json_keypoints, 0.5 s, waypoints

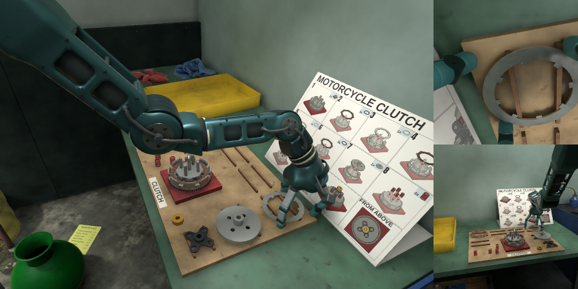R 428 -398 29, 0 0 -100, -23 97 0, 102, tips 0 -40 152, 59 34 155, -61 35 155. Base. Camera -96 -453 546, 73 40 -56, 49 -87 1
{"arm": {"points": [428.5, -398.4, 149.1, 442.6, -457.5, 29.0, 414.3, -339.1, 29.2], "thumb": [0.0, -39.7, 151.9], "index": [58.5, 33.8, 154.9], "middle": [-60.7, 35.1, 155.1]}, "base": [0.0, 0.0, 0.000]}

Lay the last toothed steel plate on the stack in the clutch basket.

{"arm": {"points": [428.8, -396.4, 162.9, 441.2, -448.3, 43.0, 416.5, -344.8, 42.8], "thumb": [0.0, -40.8, 152.9], "index": [46.2, 26.2, 155.9], "middle": [-51.6, 29.8, 156.2]}}
